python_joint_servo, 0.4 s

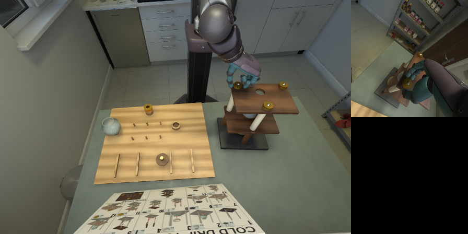R joints 14 34 6 76 34 78 -109, 564 22 277, 0 0 -100, 0 100 0, 31, tips 15 24 124, 24 70 125, 6 70 125, -10 40 66, -21 39 60. Torso joints 762. Base. Camera 957 -191 662, -58 -2 -82, 5 100 -5
arm.servo_j([0.240, 0.598, 0.100, 1.330, 0.595, 1.367, -1.896])
arm.gripper.move(0.031)
arm.move_thumb(0.015, 0.024, 0.124)
arm.move_index(0.024, 0.070, 0.125)
arm.move_middle(0.006, 0.070, 0.125)
arm.move_ring(-0.010, 0.040, 0.066)
arm.move_little(-0.021, 0.039, 0.060)
torso.move(0.762)
base.move(0.000, 0.000, 0.000)

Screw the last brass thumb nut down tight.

arm.servo_j([0.237, 0.560, 0.083, 1.389, 0.630, 1.286, -1.823])
arm.gripper.move(0.020)
arm.move_thumb(0.015, 0.029, 0.124)
arm.move_index(0.024, 0.064, 0.125)
arm.move_middle(0.006, 0.063, 0.125)
arm.move_ring(-0.010, 0.041, 0.066)
